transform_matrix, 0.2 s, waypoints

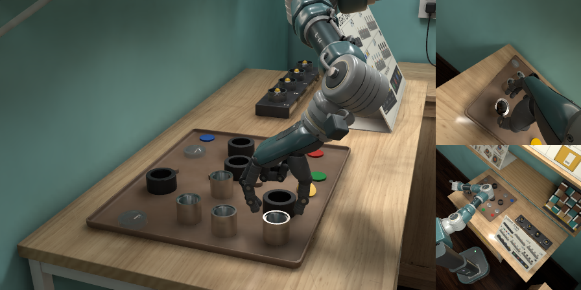R 523 -343 68, 0 -1 -100, 41 -91 1, 52, tips 15 14 125, 24 80 125, 6 80 126, -10 40 66, -21 39 60. Base. Camera 1167 64 494, -71 -58 -39, -62 78 -3
matrix: 0.914 0.406 0.004 0.523 0.406 -0.914 -0.006 -0.343 0.001 0.007 -1.000 0.068; gripper: 0.052; thumb: 0.015 0.014 0.125; index: 0.024 0.080 0.125; middle: 0.006 0.080 0.126; ring: -0.010 0.040 0.066; little: -0.021 0.039 0.060
base: 0.000 0.000 0.000

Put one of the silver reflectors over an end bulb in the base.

matrix: 0.914 0.405 0.003 0.523 0.405 -0.914 -0.006 -0.344 0.001 0.007 -1.000 0.066; thumb: 0.015 0.013 0.125
